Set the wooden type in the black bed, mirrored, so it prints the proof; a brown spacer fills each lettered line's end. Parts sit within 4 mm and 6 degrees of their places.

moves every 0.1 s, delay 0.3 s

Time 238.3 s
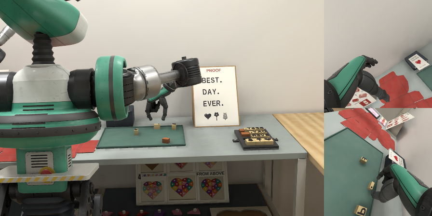C514 R485622698500600501401500511024t515520624i515573625m507543574r490541566l479539559e517561616 L397537696500600499500499400096t515512623i521394624m504394625r487393622l472396602e340541635

Rt500503500i500497500m500500501r499500500l500499500
Rt500502501i500498501r500500501l500500501
Rt500501500i500499500m500500501r500500501l500500501
R500499500t501506498i501494498m500500497r500500498l500501498
R500493500t501510497i501490497r500500497l501500497
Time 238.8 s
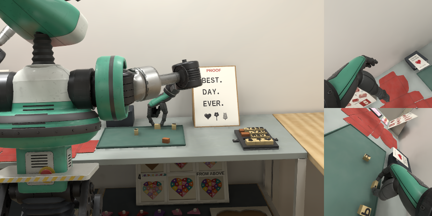C514 R486628697500600502400500510012t515528624i515566625m507543574r490540565l479539559e517563616 L397537697500600499500499400096t515512623i521394624m504394625r487393622l472396602e340541635

R500485500m500500497r500500497l501501497e501491500
R501479498t501511497i502489497m500500497r500500497l501501498
R504478496i502489497m500500497r500500497l500500498
R512481492500503501500m500500497r500500497l500500498
R521486487500508502500m500500497r500500497l500500498
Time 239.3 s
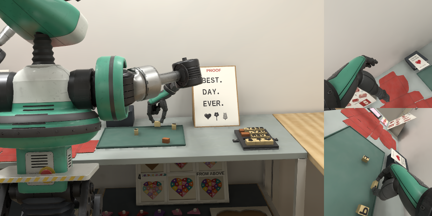C514 R486624697500600502400500510011t515529624i515565625m507543571r490540563l479540556e517561616 L397537697500600499500499400096t515512623i521394624m504394625r487393622l472396602e340541635

R532492480500513503500
R541497474501517503500m500500497r500501497l500501498
R548499470502521503500
R551500468503524503500
R552500467503526503500m500501498r499501499l500501499
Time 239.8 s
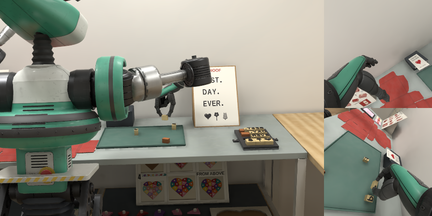C514 R497617691498600502403498524010t515529624i516565625m507543566r490540559l479540553e525559607 L397537697500600499500499400096t515512623i521394624m504394625r487393622l472396602e340541635

R552500467503525504500
R552500467503525503500
R552501467503525502500
R552500467503525502500e499510452 Le500500499
R552500467504525502500e497510456
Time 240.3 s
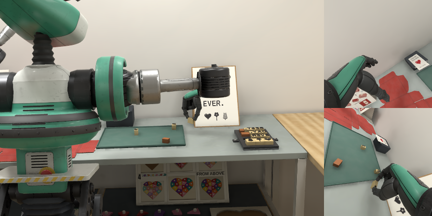C514 R525616675495599510423490563011t515529624i516565625m507544563r490542556l478542551e536562578 L397537696500600499500499400096t515512623i521394624m504394625r487393622l472396602e340541635

R551501467504525501500e495509459
R551500467504525500500e492506462
R548500469504525500500e492506469
R544501472503523500500
R536503477503519499500
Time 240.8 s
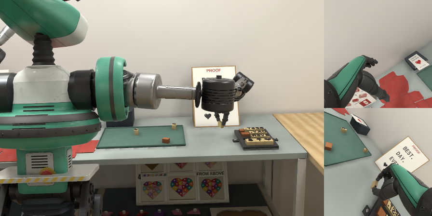C514 R553616659498598518460482590011t515529624i516565625m507544563r490542556l478542551e536567553 L397537697500600499500499400096t515512623i521394624m504394625r487393622l472396602e340541635

R527506482502515499500
R518508488501511499500
R510508493501507499500
R504505497
hold
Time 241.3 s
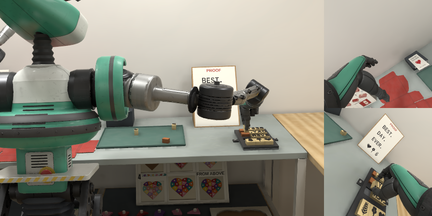C514 R573618647506597523495477597011t515529624i516565625m507544563r490542556l478542551e532568541 L397537697500600499500499400096t515512623i521394624m504394625r487393622l472396602e340540635

hold
hold
R499507501499502498500
R498513501498503496500
R498514500499502497500
R499510499
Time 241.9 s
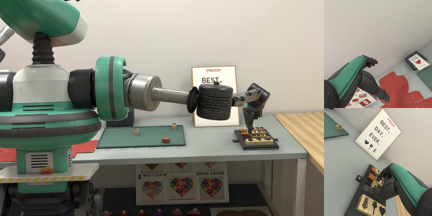C514 R575620646507597524498476597011t515529624i516565625m507544563r490542556l478542551e532568539 L397537697500600499500499400096t515512623i521394624m504394625r487393622l472396602e340540635

R500506497
R500502495499500500500
R500500497493500500500
R500500502487500500500
R501501505484500500500
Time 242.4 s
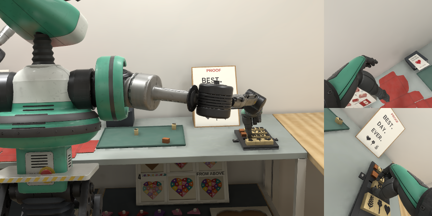C514 R575626646512597522500477597011t515529624i516565625m507544563r490542556l478542551e532568539 L397537697500600499500499400096t515512623i521394624m504394625r487393622l472396602e340540635

R501501506484500500500
R502501504490500500500
R503501503496500500500
R503500502499500501500
R503500501
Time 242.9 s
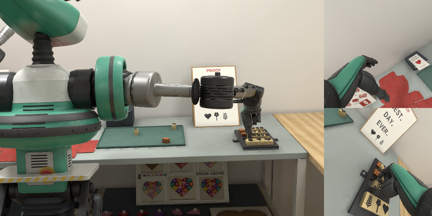C514 R575627646512599501500499600011t515530624i516566625m507544563r490542556l478542551e535563547 L397537697500600499500499400096t515512623i521394624m504394625r487393622l472396602e340540635

R502499501501500501500
hold
R500500500500500500500
R500500500
Rt501510498i501491498r500501499
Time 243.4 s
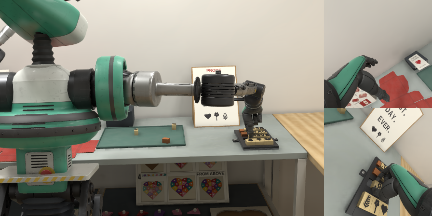C514 R576627647511599498500502600011t515529624i516565625m507544563r490542556l478542551e536563550 L397537696500600499500499400096t515512623i521394624m504394625r487393622l472396602e340540635

Rt500504499i500496499r500501500
Rt500500499i500501500r500499500
Rt500499500r500499500
Rt500499500i500502500
Rt500499500
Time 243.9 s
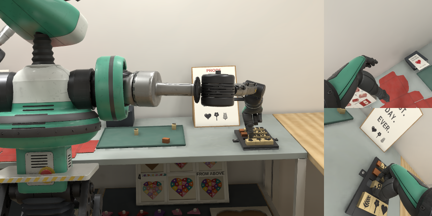C514 R576627647511599498500502600012t515528624i516565625m507544563r490543556l478542551e536563550 L397537697500600499500499400096t515512623i521394624m504394625r487393622l472396602e340540635

hold
R500499500
R500498500i500499500
Rt500498500i500501500m500499505r500499502l501498502
R500497500m500499506r500499506l500499503
